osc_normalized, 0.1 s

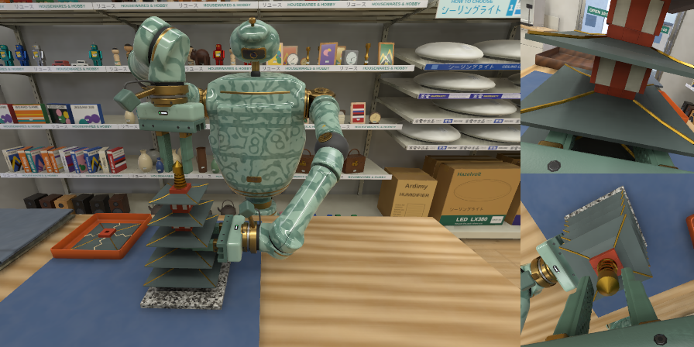R 610 -86 297, 0 0 -100, -14 -99 0, 31. L 609 -82 133, 9 -100 0, -100 -9 0, 45. Base. Camera 1048 128 459, -93 -11 -36, -11 99 0

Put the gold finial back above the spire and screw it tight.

[0.003, -0.001, -0.001, 0.010, 0.011, 0.356, 0.44, 0.000, 0.000, 0.000, 0.000, 0.000, 0.000, 0.36, 0.000, 0.000, 0.000]
